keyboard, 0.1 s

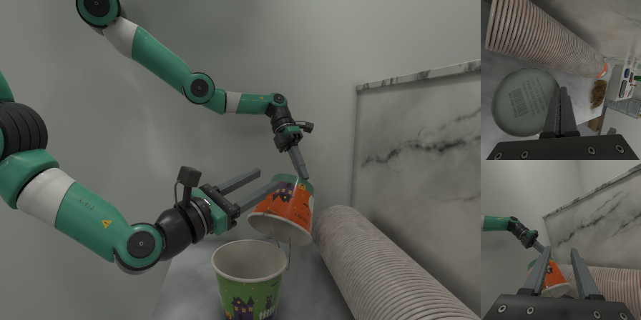R 42 128 492, 76 -24 60, 65 34 -68, 37. L 169 172 704, 25 78 -57, 30 -63 -72, 0. Base. Camera 473, 0 18 98, 100 1 0

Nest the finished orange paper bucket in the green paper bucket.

R> a12 r6 w3 k2 q1 l5 x3 L> a1 r22 s14 k4 q1 j4 x1
